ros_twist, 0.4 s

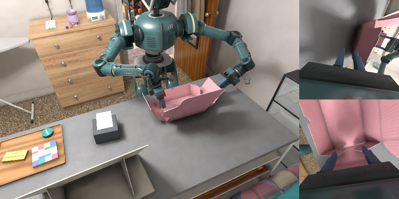R 509 -119 94, -1 22 -97, 100 9 1, 77. L 466 255 66, 7 -79 -61, 5 -60 80, 25. Base. Camera 1260 -352 805, -73 17 -66, 25 97 -3

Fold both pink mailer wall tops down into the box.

right_twist: {linear: {x: 0.000, y: 0.000, z: 0.000}, angular: {x: 0.00, y: 0.00, z: 0.00}}
right_gripper: {position: 0.078}
left_twist: {linear: {x: 0.000, y: -0.020, z: -0.022}, angular: {x: -0.07, y: 0.00, z: 0.00}}
left_gripper: {position: 0.025}
cmd_vel: {linear: {x: 0.000, y: 0.000}, angular: {z: 0.000}}
